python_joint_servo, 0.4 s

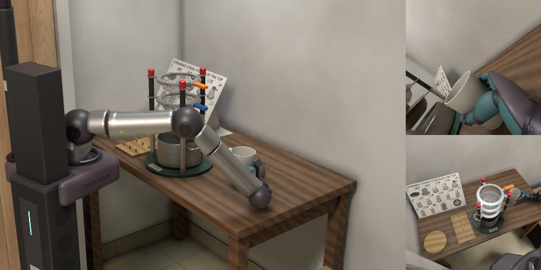R joints 62 84 9 54 77 90 -50, 535 -320 75, 24 97 -3, 97 -24 3, 78, tips 17 0 124, 20 93 125, 4 92 125, -13 92 121, -28 91 109. Torso joints 609. Base. Camera -1103 -1334 937, 75 55 -36, 59 -81 1
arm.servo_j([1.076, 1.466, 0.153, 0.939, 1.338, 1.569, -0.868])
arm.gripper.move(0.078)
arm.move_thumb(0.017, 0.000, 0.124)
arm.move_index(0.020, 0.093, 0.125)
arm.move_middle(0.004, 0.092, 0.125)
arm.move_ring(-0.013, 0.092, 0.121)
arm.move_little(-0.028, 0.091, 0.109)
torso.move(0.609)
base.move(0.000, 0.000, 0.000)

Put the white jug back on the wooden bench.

arm.servo_j([1.076, 1.465, 0.153, 0.940, 1.338, 1.569, -0.869])
arm.gripper.move(0.085)
arm.move_thumb(0.018, -0.004, 0.124)
arm.move_index(0.020, 0.098, 0.125)
arm.move_middle(0.004, 0.097, 0.125)
arm.move_ring(-0.013, 0.097, 0.122)
arm.move_little(-0.028, 0.093, 0.108)
